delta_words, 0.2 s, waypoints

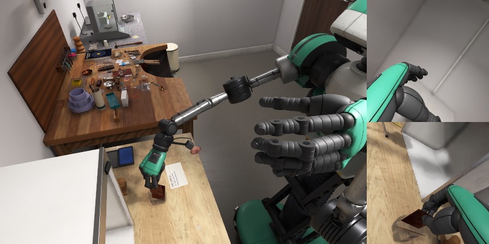R -138 740 496, -12 99 -10, -44 -14 -88, 0, tips 14 44 123, 24 54 125, 6 56 124, -10 43 56, -22 42 51. L 98 194 228, -95 11 30, 32 31 90, 96, tips 15 12 123, 21 -106 124, 4 -106 125, -13 -107 122, -28 -104 102. Camera 854, -3 66 75, 100 5 0

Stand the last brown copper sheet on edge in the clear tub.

R down 20 tipnear 1 tipright 1t502512495i498491496m499492496r501499500l501499501 L left 1 up 1 tipaway 0
